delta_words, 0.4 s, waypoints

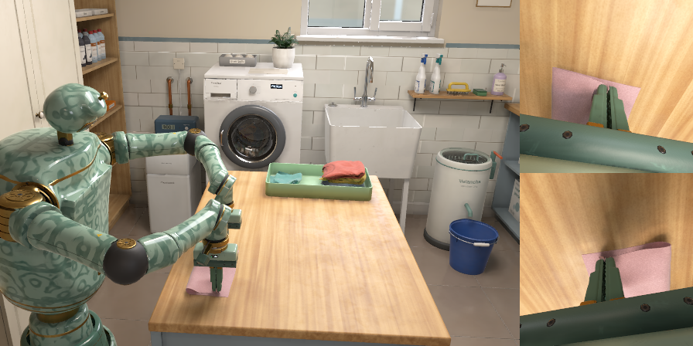R -106 753 1106, 1 100 2, -100 1 7, 2. L -104 759 1326, 1 100 -2, 100 -1 -8, 2. Base. Camera 778, 0 36 93, 100 -1 0

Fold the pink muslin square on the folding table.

R right 2 down 7 near 3 tipnear 1 close 2 L right 2 down 1 tipaway 0 open 2 B500500500
